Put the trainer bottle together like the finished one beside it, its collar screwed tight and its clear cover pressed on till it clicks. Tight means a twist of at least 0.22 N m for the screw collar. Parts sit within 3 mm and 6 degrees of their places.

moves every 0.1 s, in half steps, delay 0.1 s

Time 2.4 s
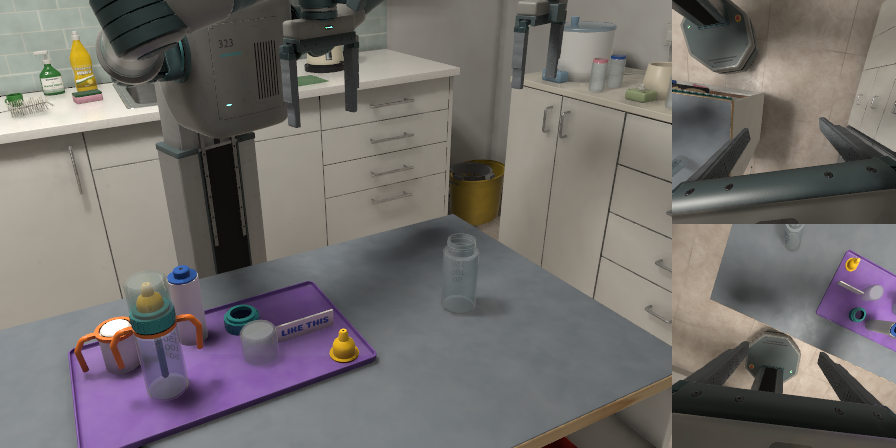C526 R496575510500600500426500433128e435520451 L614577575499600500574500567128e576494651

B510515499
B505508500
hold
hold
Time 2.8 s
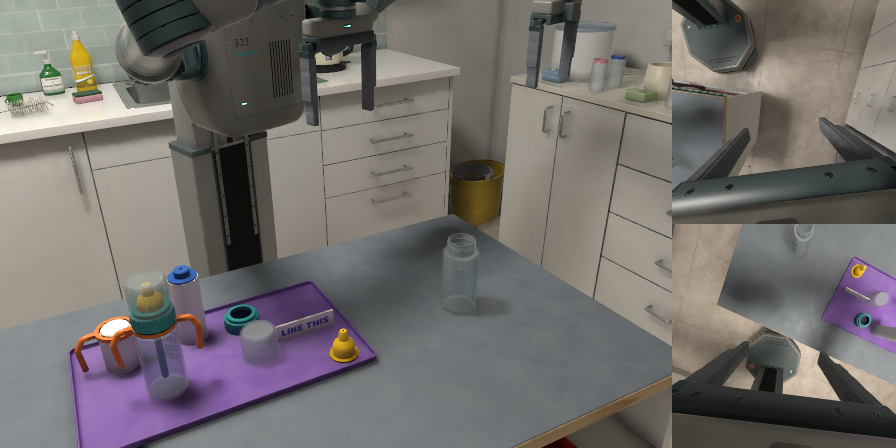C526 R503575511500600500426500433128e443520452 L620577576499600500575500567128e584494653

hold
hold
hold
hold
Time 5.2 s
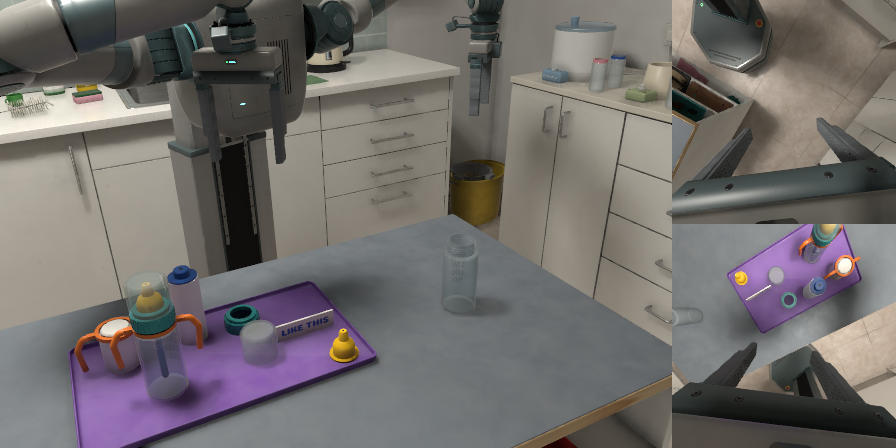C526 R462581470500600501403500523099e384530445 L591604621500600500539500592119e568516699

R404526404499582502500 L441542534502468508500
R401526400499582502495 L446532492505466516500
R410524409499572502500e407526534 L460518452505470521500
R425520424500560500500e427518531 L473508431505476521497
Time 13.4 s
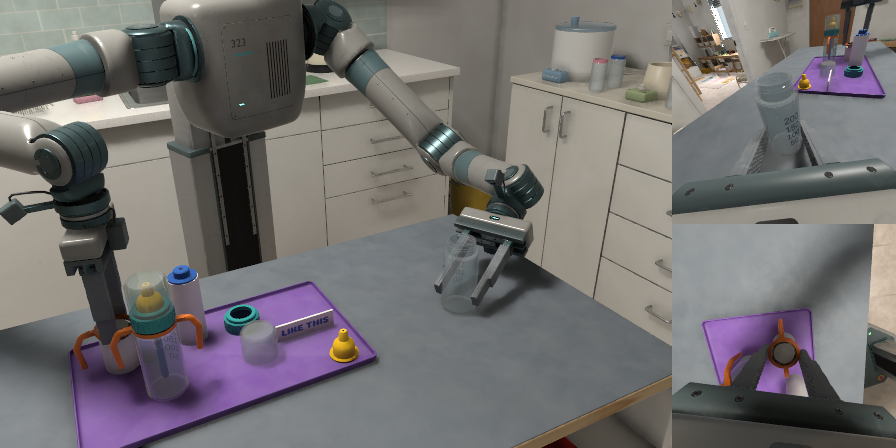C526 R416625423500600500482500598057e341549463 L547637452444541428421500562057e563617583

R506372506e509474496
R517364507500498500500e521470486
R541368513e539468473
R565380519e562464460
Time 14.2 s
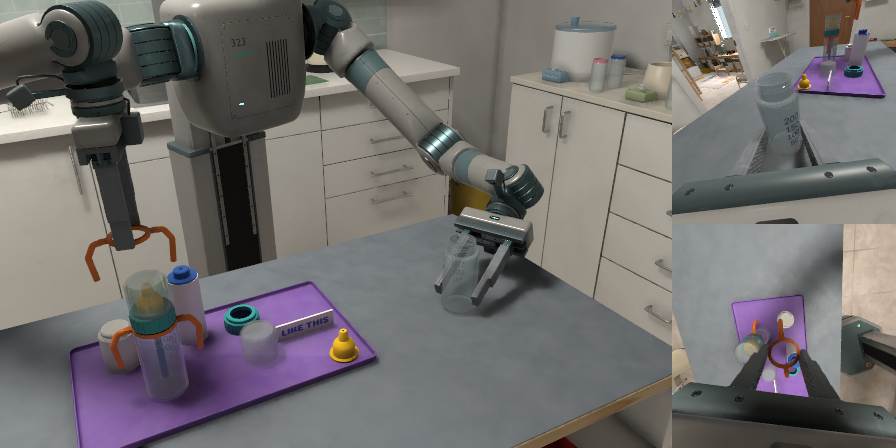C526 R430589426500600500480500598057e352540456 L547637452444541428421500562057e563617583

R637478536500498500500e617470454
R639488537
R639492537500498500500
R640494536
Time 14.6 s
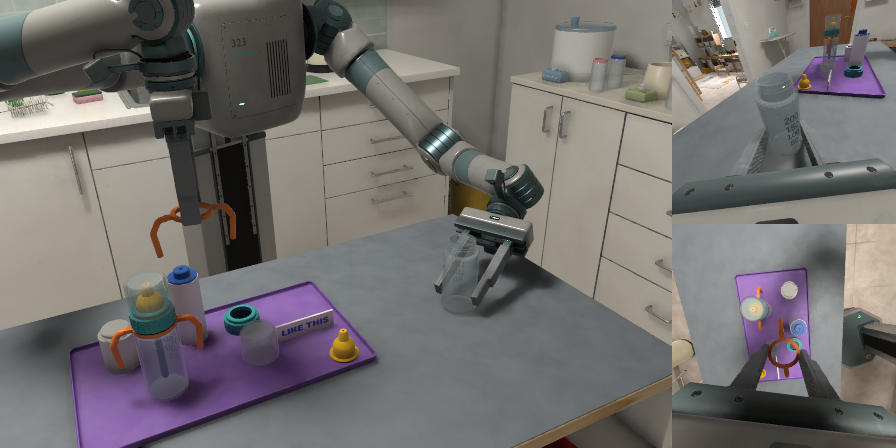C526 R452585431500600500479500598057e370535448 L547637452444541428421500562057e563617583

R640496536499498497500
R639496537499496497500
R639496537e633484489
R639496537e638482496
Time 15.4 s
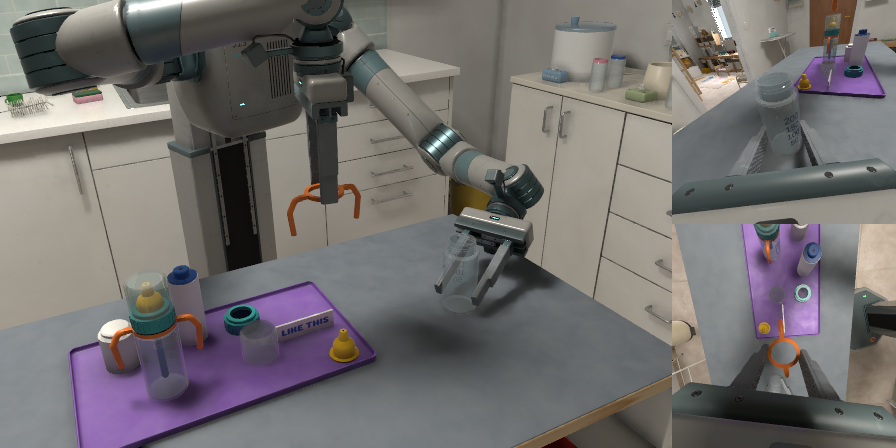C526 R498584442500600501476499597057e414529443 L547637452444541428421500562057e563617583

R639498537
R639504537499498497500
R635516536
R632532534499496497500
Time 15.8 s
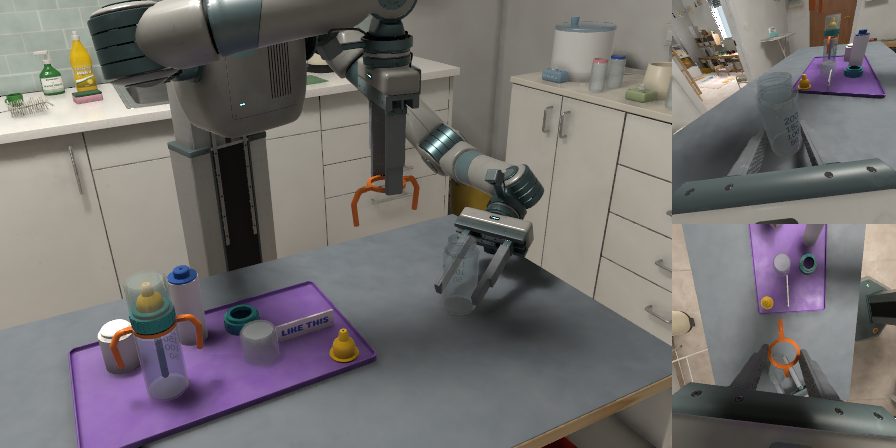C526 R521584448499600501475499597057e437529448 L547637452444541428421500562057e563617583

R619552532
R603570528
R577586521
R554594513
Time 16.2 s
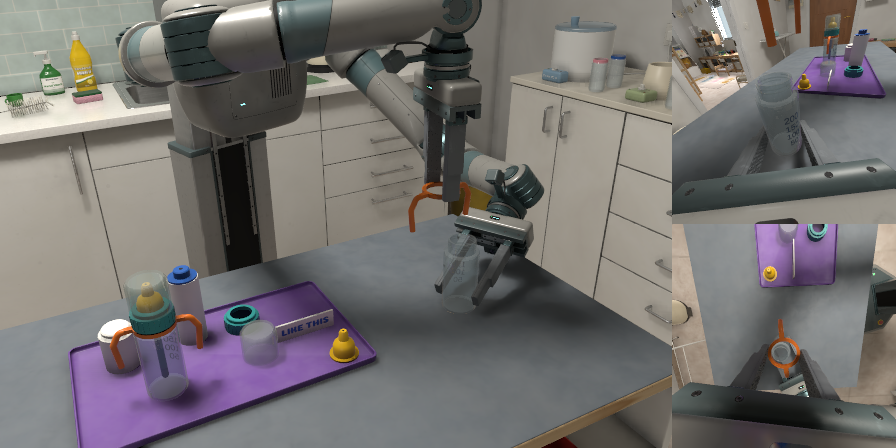C526 R541591453500600501474499597057e457532456 L547637452444541428421500562057e564617583

R530584507498498499500
R513566505
R504540502
hold
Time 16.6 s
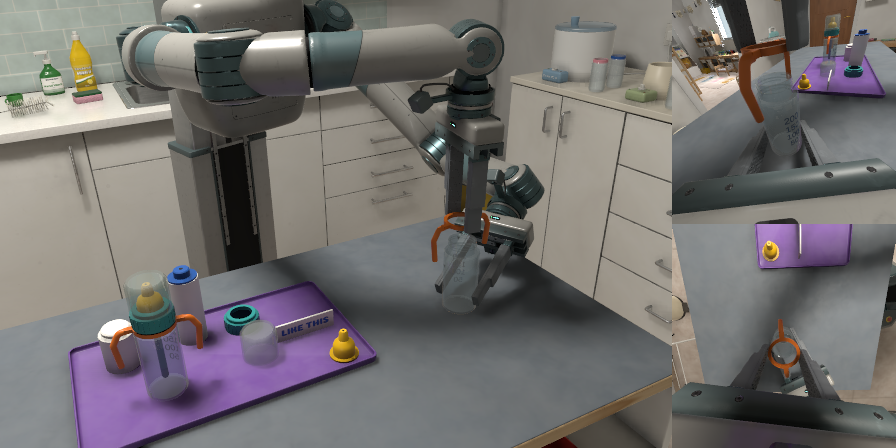C526 R549605455500600500473500596057e464540459 L547637452444541428421500562057e564617583

hold
hold
hold
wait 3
R495498502
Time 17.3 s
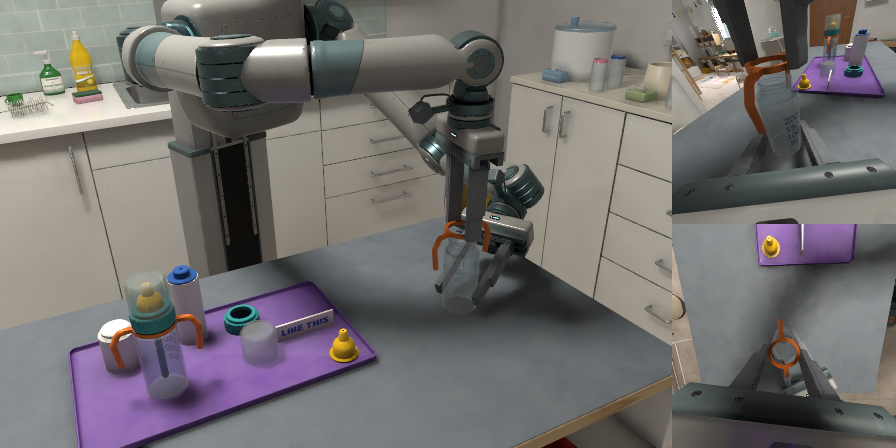C526 R549608455500600500473500596057e464542459 L547637452444541428421500562057e564617583

hold
hold
R497498501
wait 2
R501510503
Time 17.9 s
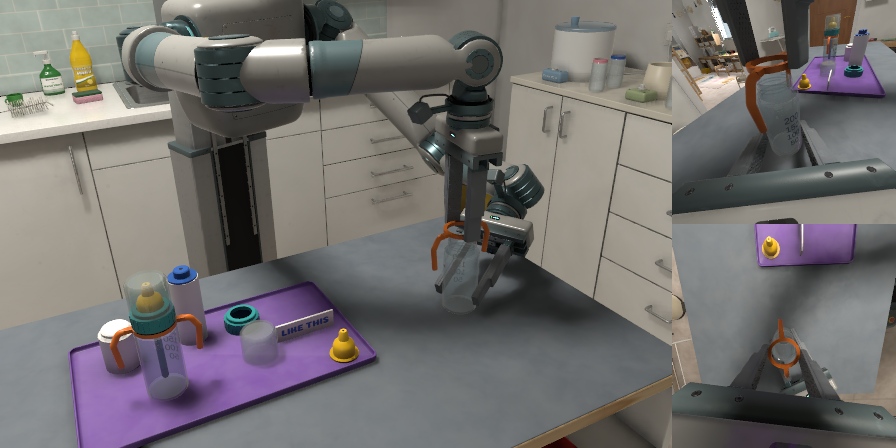C526 R549608454500600500473500596057e463542459 L547637452444541428421500562057e564617583

R501520503
R501530503
R500532500
R500532500
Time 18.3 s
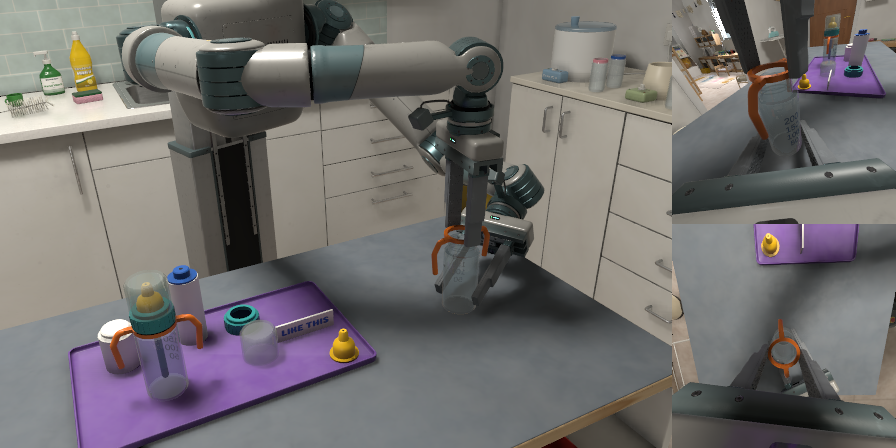C526 R549611455500600500473500596057e464543459 L547637452444541428421500562057e564617583

R499530502
R499522502
hold
hold
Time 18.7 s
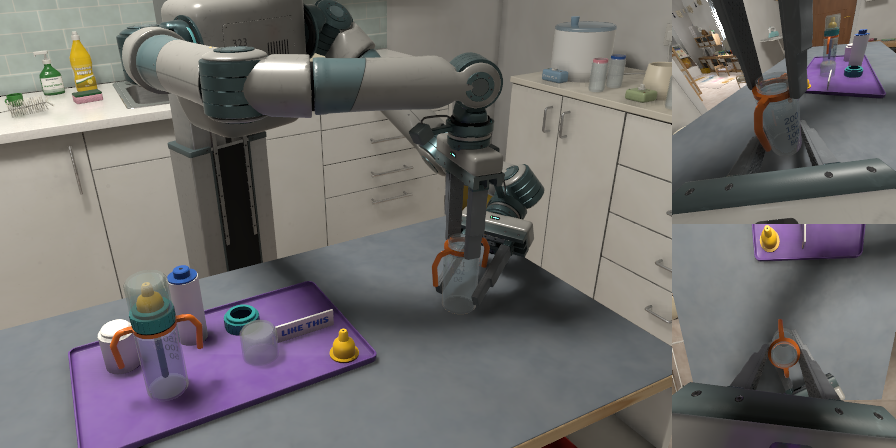C526 R549616455500600500473500596057e464546459 L547637452444541428421500562057e564617583

hold
R497498501500500500516
hold
hold
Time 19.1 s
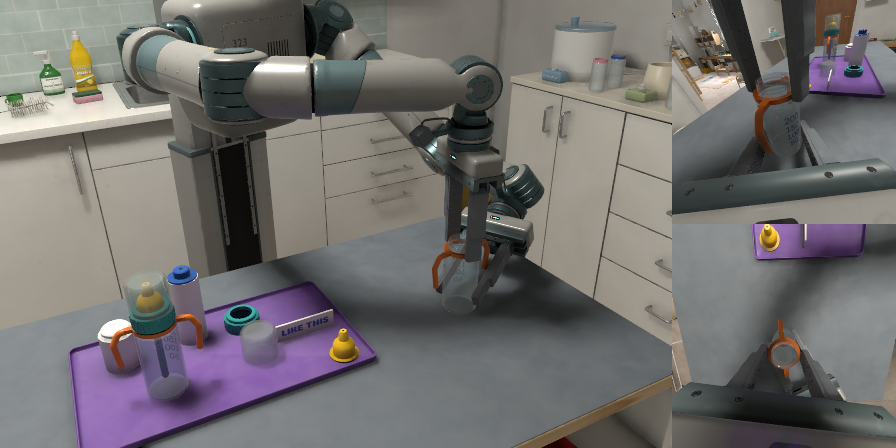C526 R549617454500600500473500596073e464546459 L547637452444541428421500562057e564617583

hold
R496494503
R495480502
R487460500500500500496
R462440495
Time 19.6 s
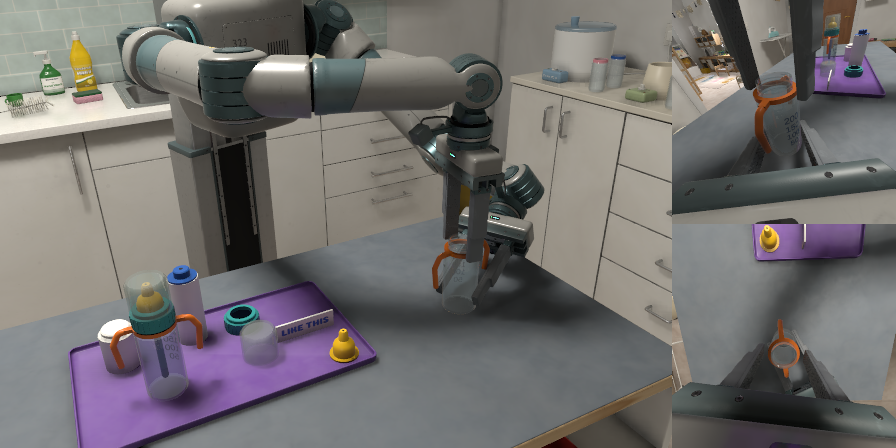C526 R549615454500600500473500596073e464546459 L547637452444541428421500562057e564617583

R430430492500500500497e435460465
R397438486e404464451
R375452484e383468447
R364470482e373486449
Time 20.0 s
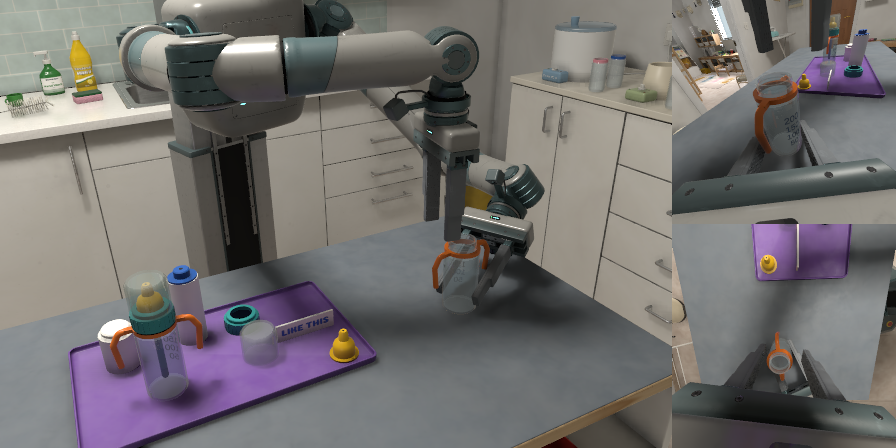C526 R538605453500600500473500596066e454540454 L547637452444541428421500562057e564617583

R360480482500498500495e371494454
R358488481e365502460
R356490480e367500468
R356490480
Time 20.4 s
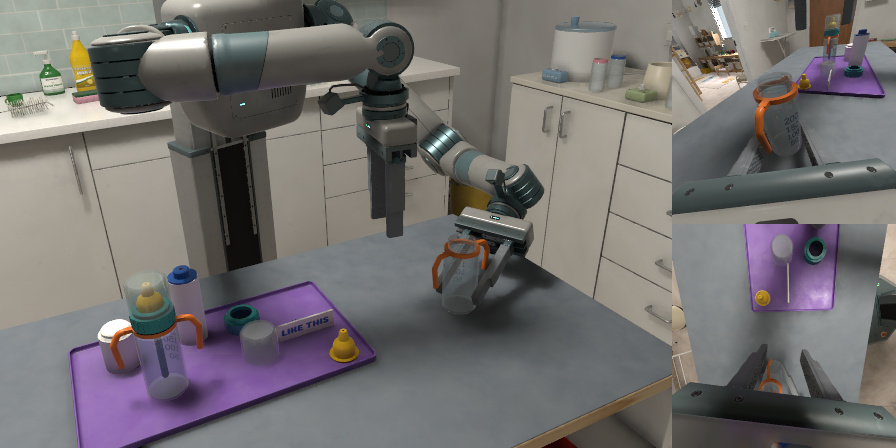C526 R515602449501600499472501596061e432537445 L547637452444541428421500562057e564617583

R355490482502500501495
R357490483
R357490483
R357490483501498503500
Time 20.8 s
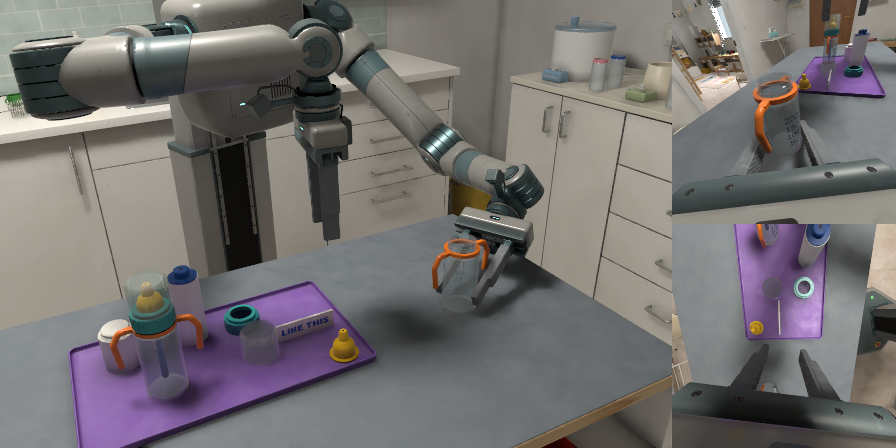C526 R492601446501600499472501596056e409538442 L547637452444541428421500562057e563617583

R358490481501498503495
R358490481
R360490482e371504526
R360492482
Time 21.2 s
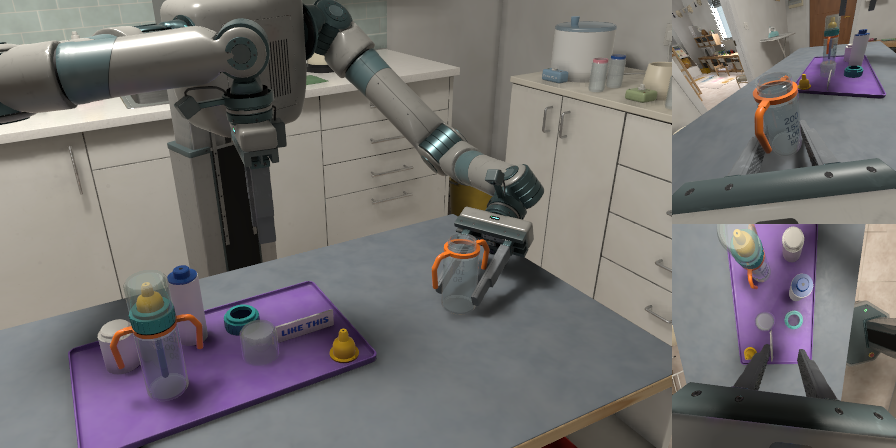C526 R468599442501600500471501596051e386539443 L547637452444541428421500562057e563617583

R362498483502500501496
R370516485
R387532487
R421544492499498502500
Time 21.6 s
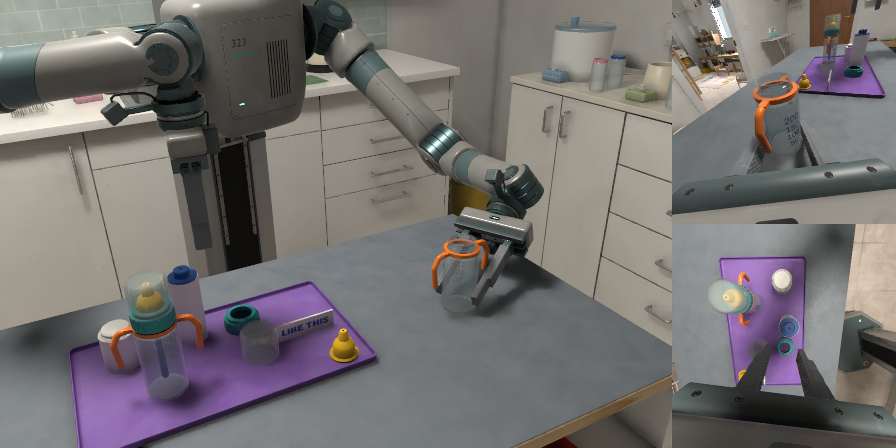C526 R446600439501600500471500596047e364541450 L547637452444541428421500562057e563617583

R454544496
R481530501
R495516502
hold
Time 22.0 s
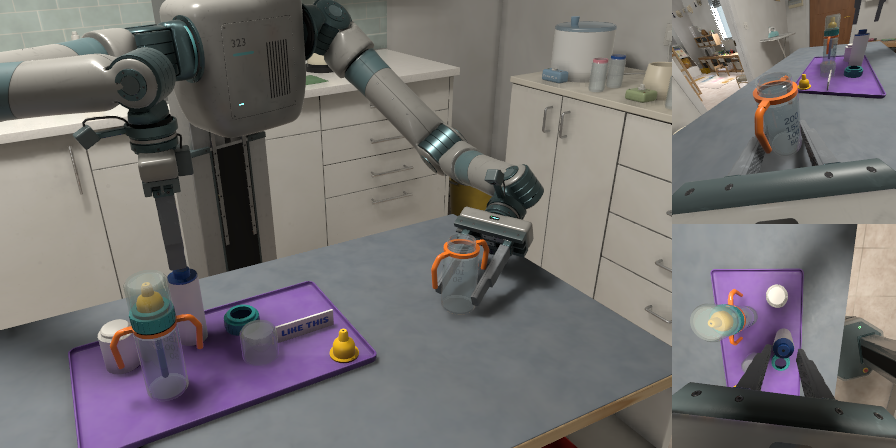C526 R438607438501600500470500595047e354544454 L547637452444541428421500562057e563617583

hold
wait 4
R503496504
hold
hold
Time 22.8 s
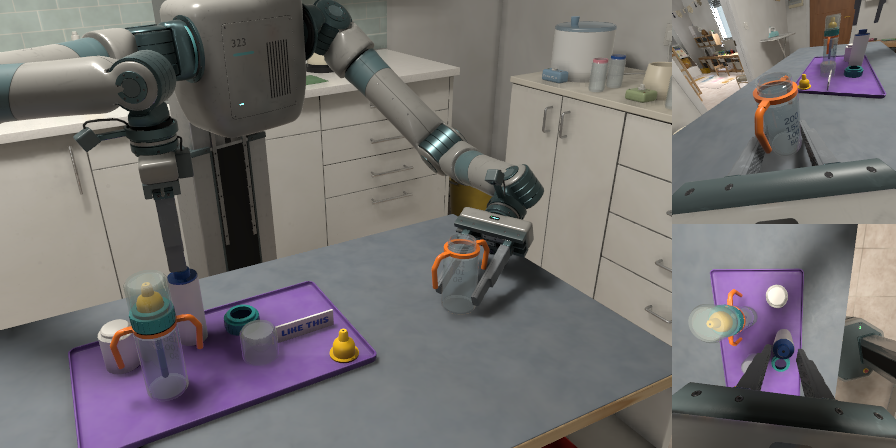C526 R438607438500600500470500595047e354545454 L547637452444541428421500562057e563617583

hold
hold
R503512504500500500497
R503524504
R503534504500500500495
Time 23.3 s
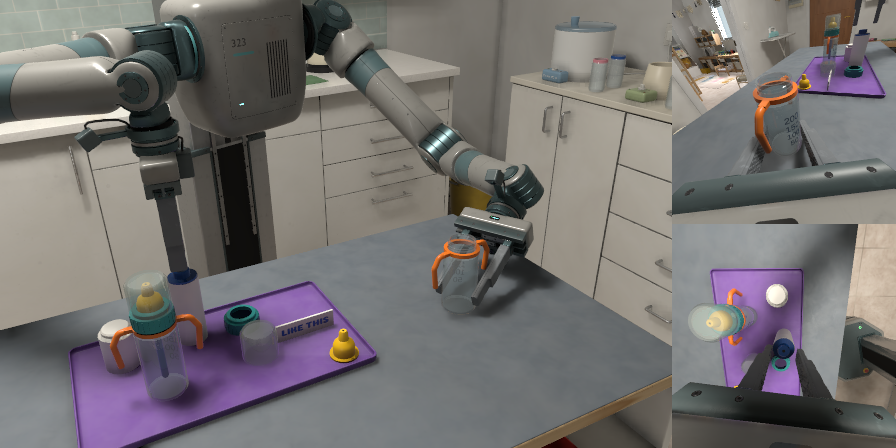C526 R438608438500600500470500595044e354545454 L547637452444541428421500562057e563617583

R503532504
R501522503
R501512503
hold
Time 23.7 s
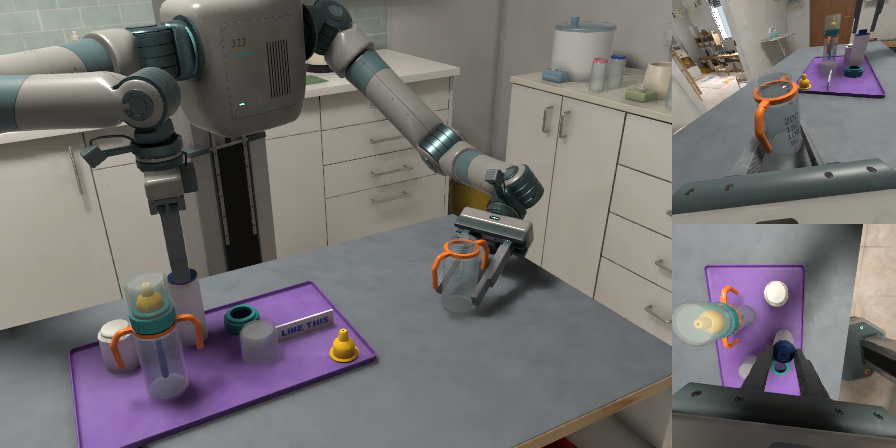C526 R439613438500600500470500595039e355546454 L547637452444541428421500562057e563617583

hold
hold
R501496503500500500482
hold
hold
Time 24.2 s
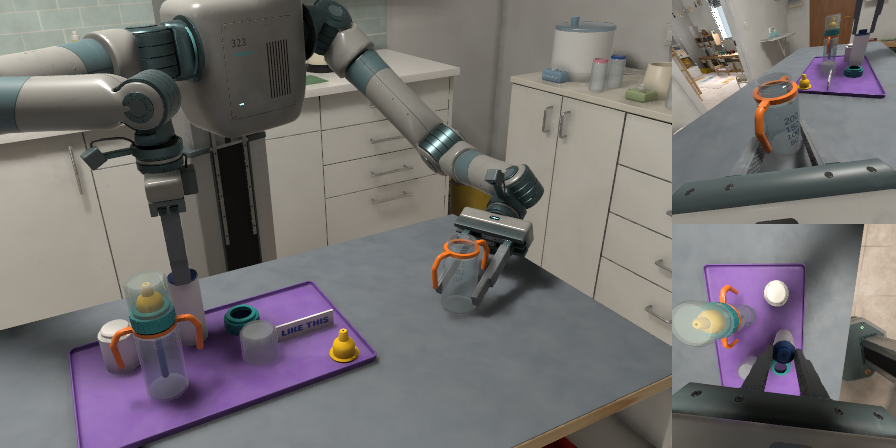C526 R439614438500600500470500595037e355547454 L547637452444541428421500562057e563617583

hold
hold
R501498503500500500496
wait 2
R498480504
R498458504
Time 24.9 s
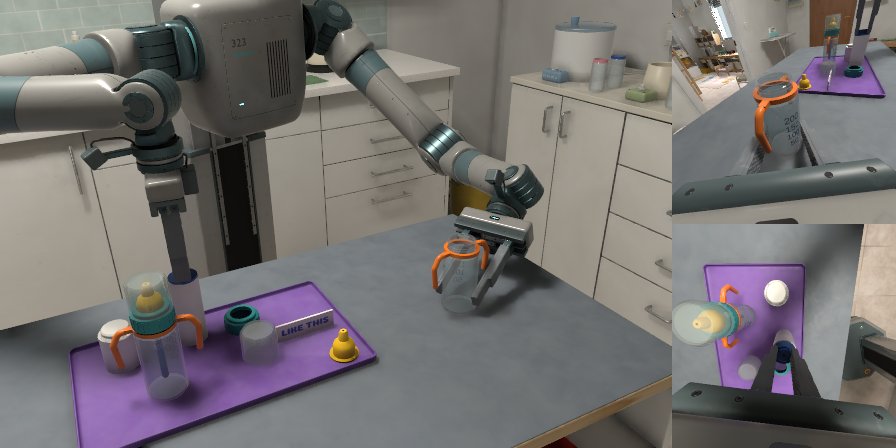C526 R439614438500600500470500595024e355546454 L547637452444541428421500562057e563617583

R499426502e505476498
R501400503e511464497
R501380503499498502500
R501374503
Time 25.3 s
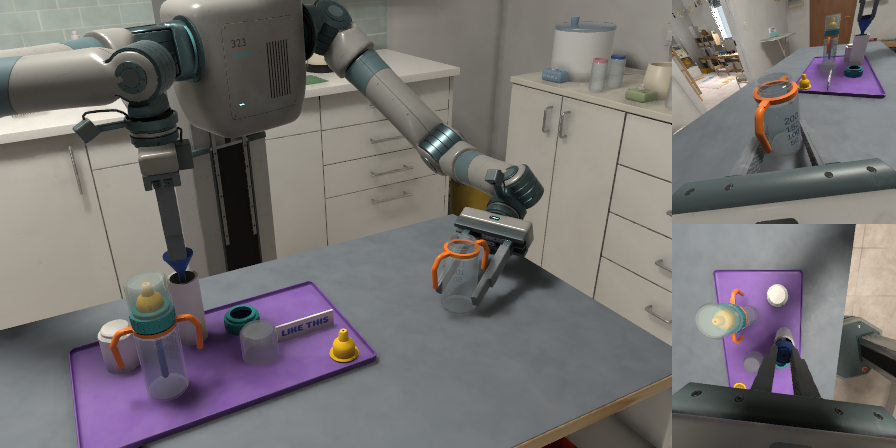C526 R439602438501600500470500595024e355543454 L547637452444541428421500562057e563617583

R503384504500496500500
R511402506
R538428509500496500500
R569448514
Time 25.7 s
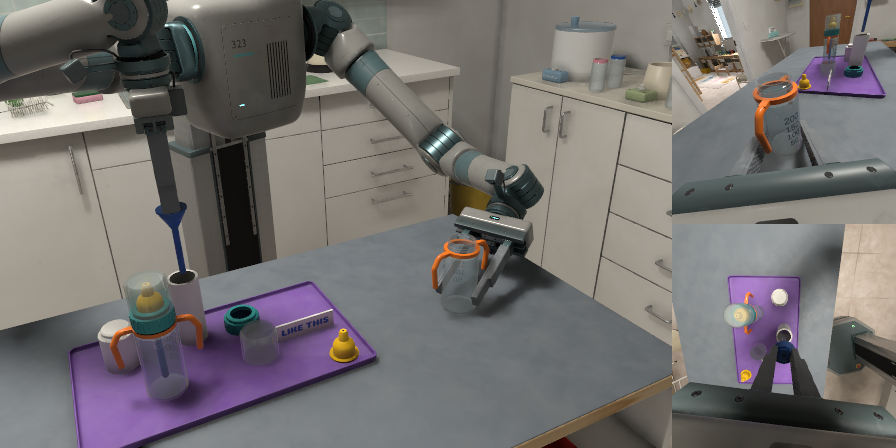C526 R440584438501600500469500595024e357538453 L547637452444541428421500562057e564617583

R602470518499496502500
R622484522
R631494522500496500500e627474466
R635498524e626476472
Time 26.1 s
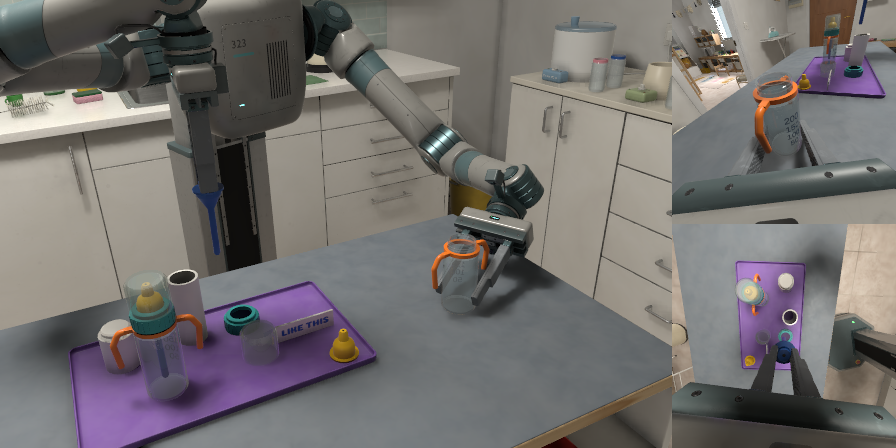C526 R456579441500600500467500594024e372533448 L547637452444541428421500562057e564617583

R635498524499496497500e629478478
R635498524499494497500e628482484
R636498525
R636498525498494499500
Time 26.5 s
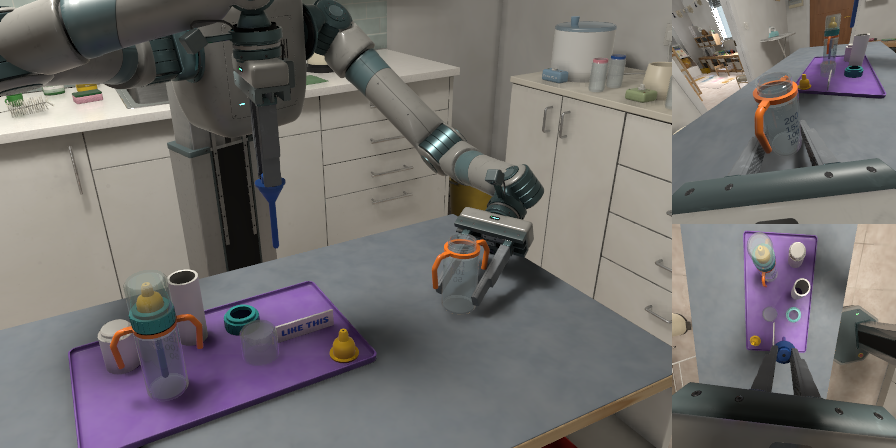C526 R478579444500600501464499593024e392529444 L547637452444541428421500562057e563617583

R636498525
R635498524498496499500
R635498524498496499500
R635498522499496497500
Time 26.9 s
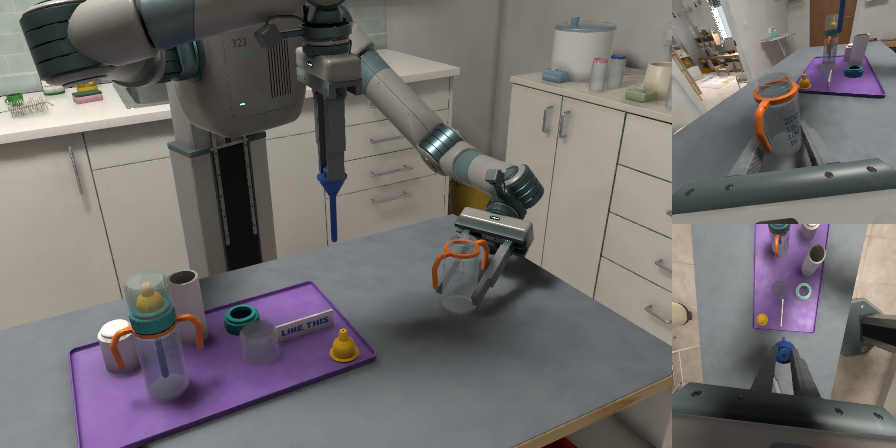C526 R501579447499600500462499593024e415527444 L547637452444541428421500562057e563617583

R635498522499494497500
R635500522
R635500524498496499500
R635502524498496499500
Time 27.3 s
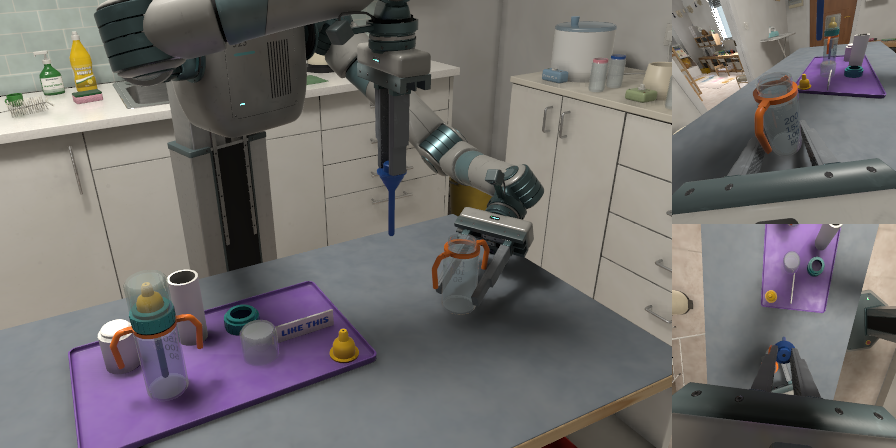C526 R523579450500600501460499591024e436526448 L547637452444541428421500562057e563617583

R628506523
R619516520
R589532516499498497500
R556550509499496497500
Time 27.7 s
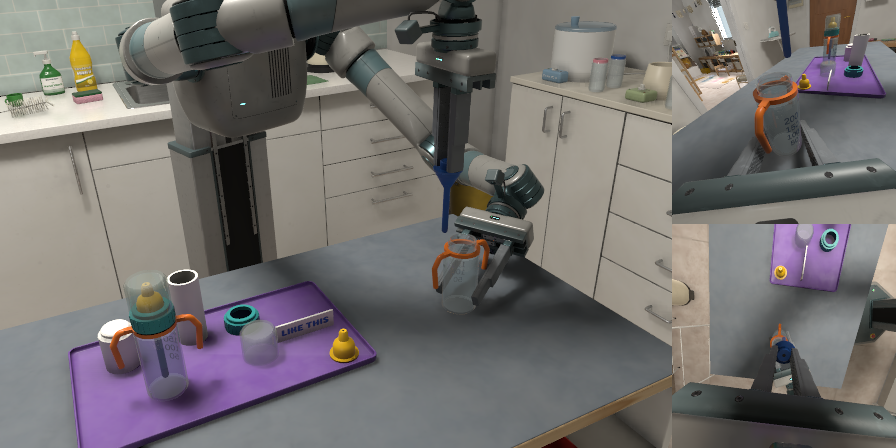C526 R544581454499600501458499591024e458526458 L547637452444541428421500562057e563617583

R525572504
R508586502
R500578500
R497562501
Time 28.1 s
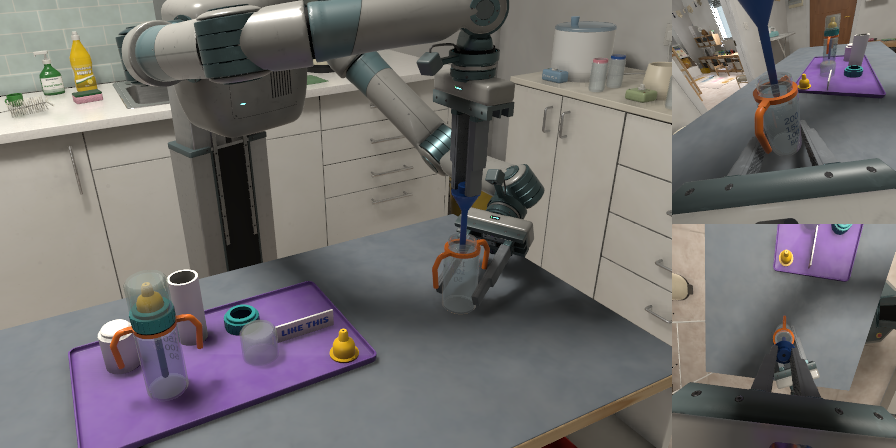C526 R550593455500600500457500590024e465532461 L547637452444541428421500562057e564617583

R497536501
hold
hold
hold
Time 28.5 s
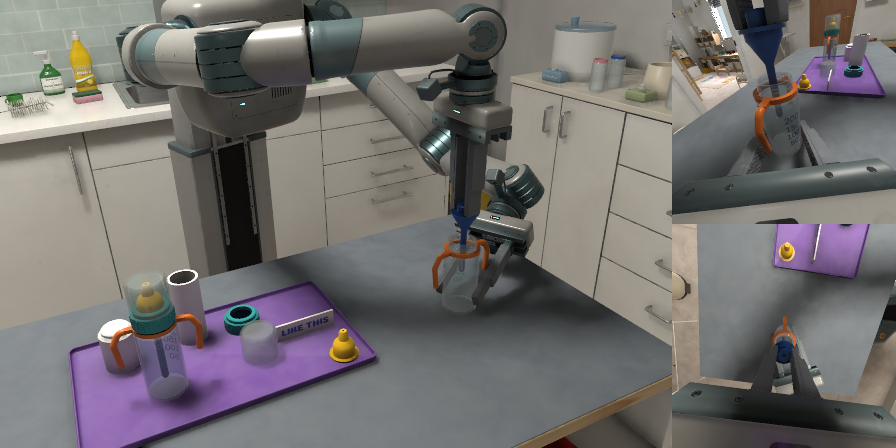C526 R550599455500600500457500590024e464537460 L547637452444541428421500562057e564617583

hold
hold
hold
R495498502
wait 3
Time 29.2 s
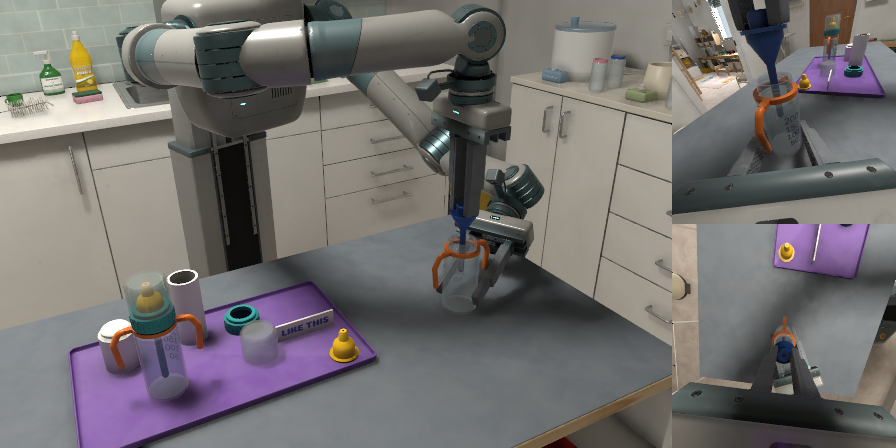C526 R549599455500600500457500590024e464537459 L547637452444541428421500562057e564617583

hold
R497512501
R499526502
R497542501
R499548502
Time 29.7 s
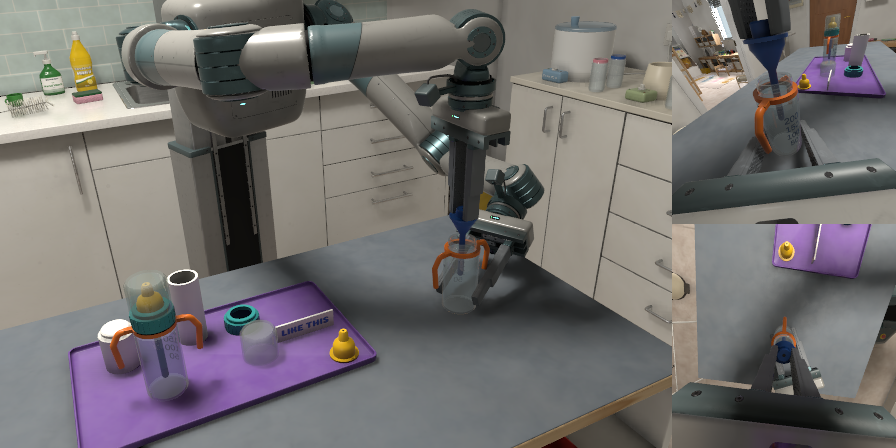C526 R549602455500600501457500590024e464538459 L547637452444541428421500562057e564617583

R497548501e506524501
R499542502
hold
R497514501
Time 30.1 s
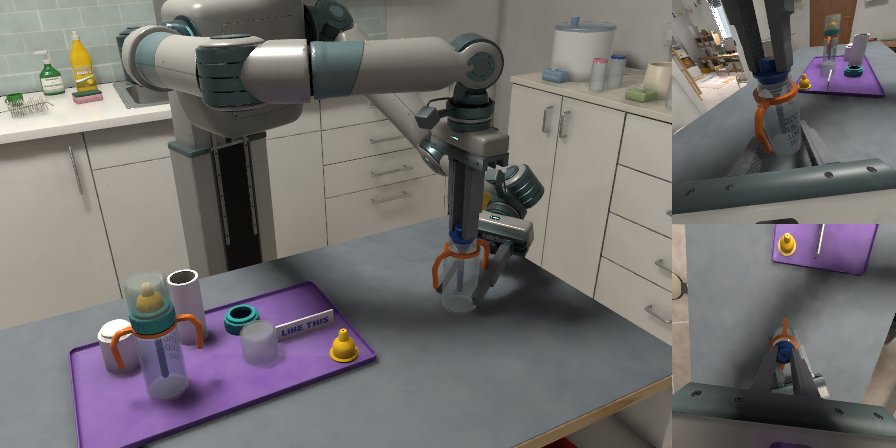C526 R549610455500600500457500590024e464542459 L547637452444541428421500562057e564617583

hold
hold
hold
R499498502500500500516
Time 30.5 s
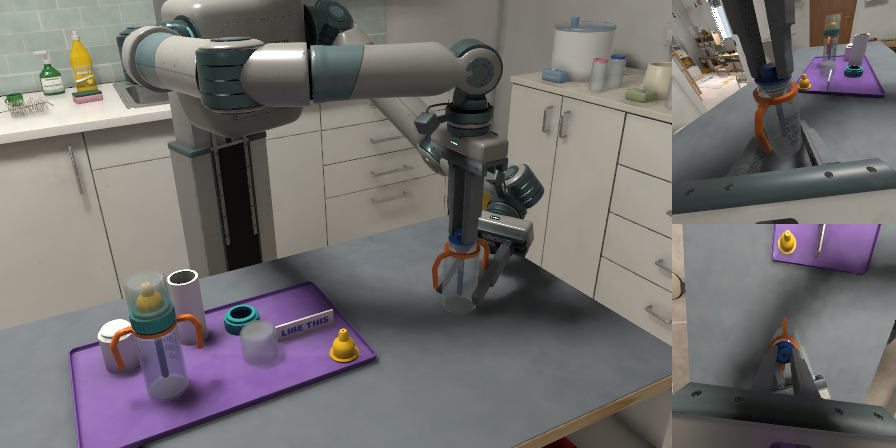C526 R549611454500600500457500590024e463542459 L547637452444541428421500562057e564617583

hold
hold
hold
R495496502
R487488495498496499500
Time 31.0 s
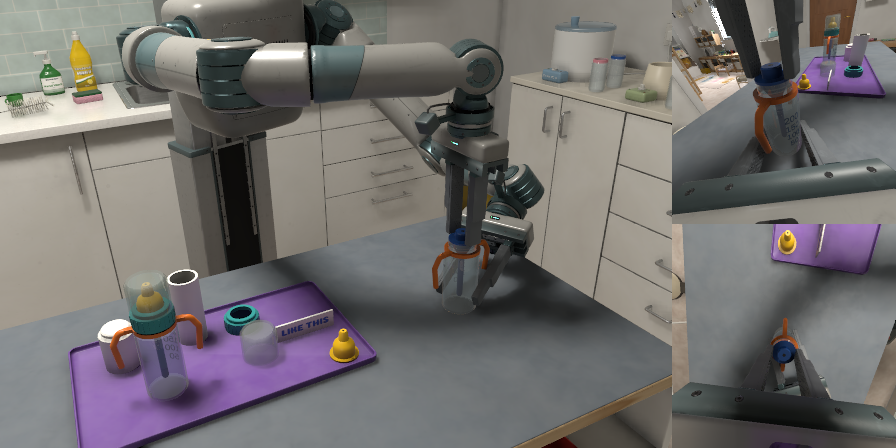C526 R549611455500600501457500590040e464542459 L547637452444541428421500562057e564617583

R474480486498490499505
R444484468500484500500
R417498451500478500504
R394516439500472500500
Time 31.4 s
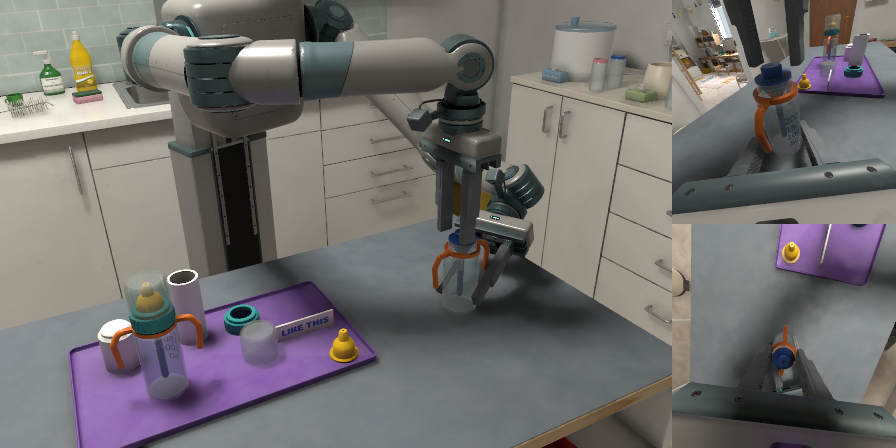C526 R544609451501600500451500587048e460541457 L547637452444540428421500562057e564617583

R384528432500466500503
R381534430502462501500
R381536430502460501500
R381536430500462500500
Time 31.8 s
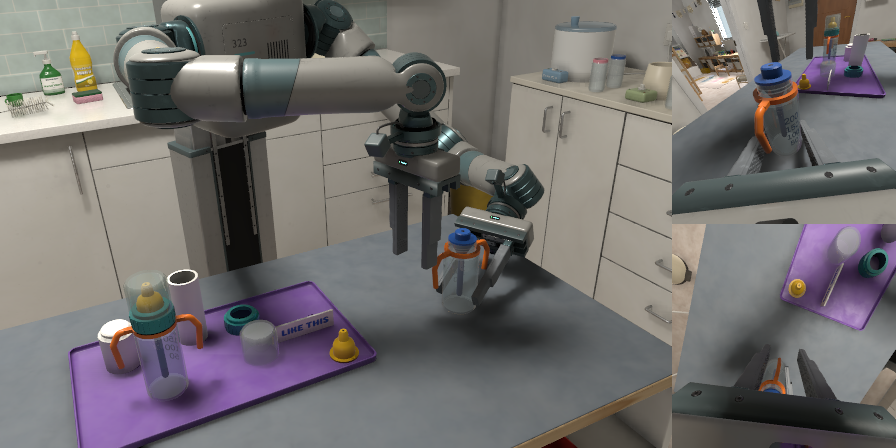C526 R526613440501600500436500576051e442544448 L547637452444541428421500562057e564617583

R381538430500464500505
R387546435499468502500
R399552442499472502500
R429552460499478502500
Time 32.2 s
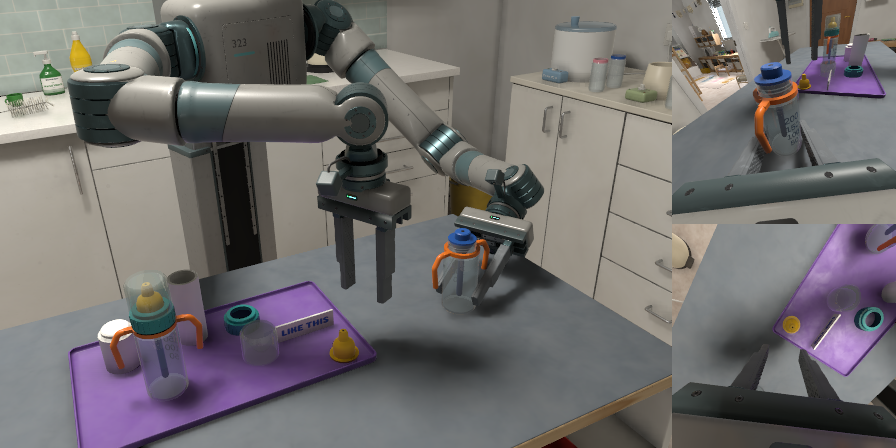C526 R507620428501600500421500562056e424548443 L547637452444541428421500562057e564617583

R454546476500486500500
R479530489500492500500
hold
hold
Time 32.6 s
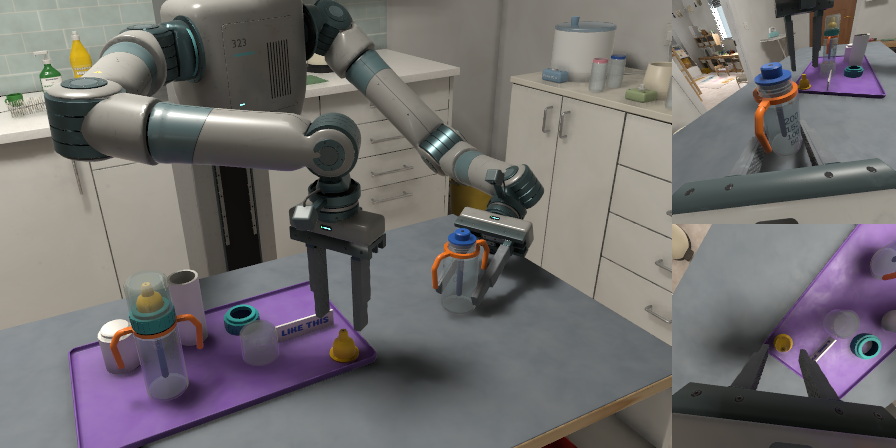C526 R499628424501600500416500555056e416552442 L547637452444541428421500562057e564617583

hold
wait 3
R503496504
hold
hold
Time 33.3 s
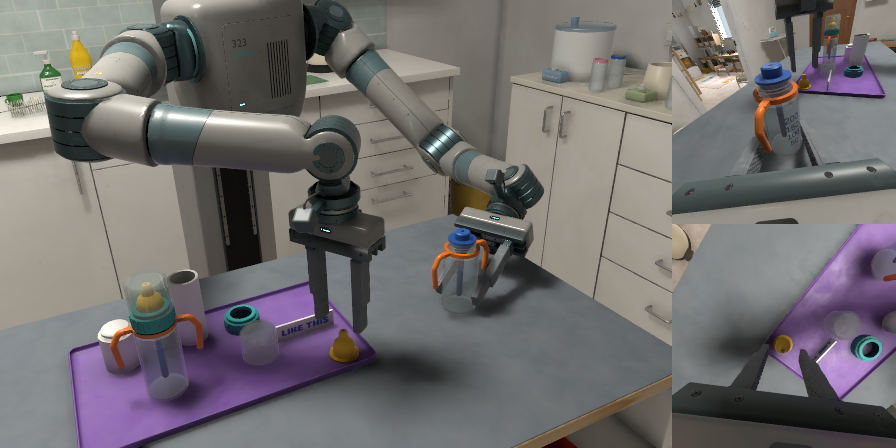C526 R499628424500600500416500555056e416552442 L547637452444541428421500562057e564617583

hold
hold
R501502503500494500500
R501506503500488500495
R501514503500478500500
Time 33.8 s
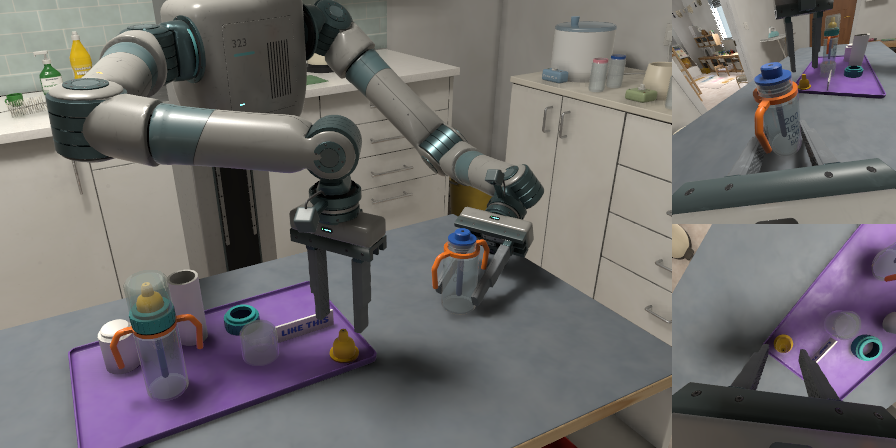C526 R499628424500600500416500554055e416552442 L547637452444541428421500562057e564617583

R501520503500470500496e508506502
R501526503500464500500
R501528503500460500497
R503530504498462499500
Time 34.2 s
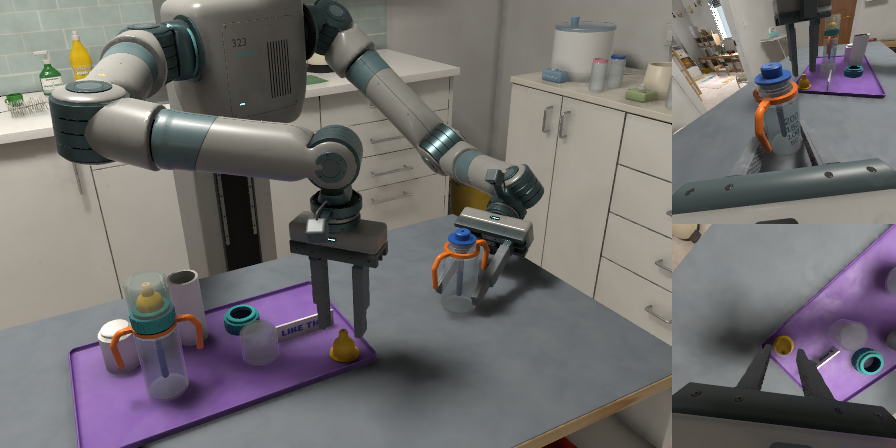C526 R500632424500600501408500539044e417553442 L547637452444541428421500562057e563617583

R501532503498464499500
R501534503500472500500
R501534503500482500500
R501524503500490500500
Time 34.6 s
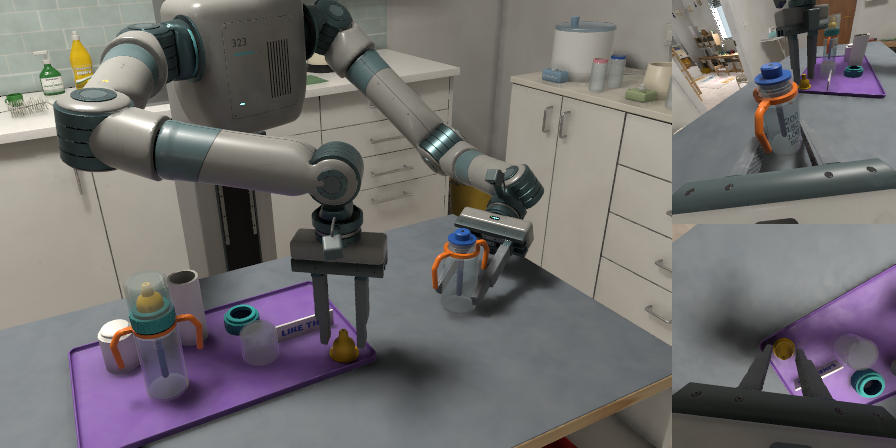C526 R500638424500600500402500520044e417556442 L547637452444541428421500562057e563617583

hold
hold
hold
R499498502500500500486
